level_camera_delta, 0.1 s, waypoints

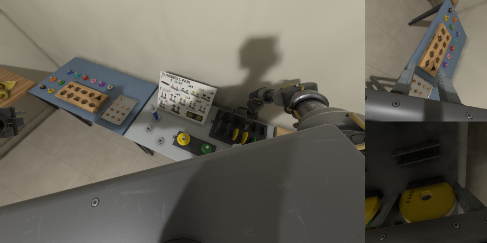R 487 818 428, 18 98 -9, 41 0 91, 90. L -708 467 264, -43 71 56, 6 -60 80, 40. Base. Head -14 62. Camera 860, 0 88 47, 100 0 0

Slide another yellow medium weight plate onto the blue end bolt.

R493431498500500499490 L500500499 B500500500 E503498
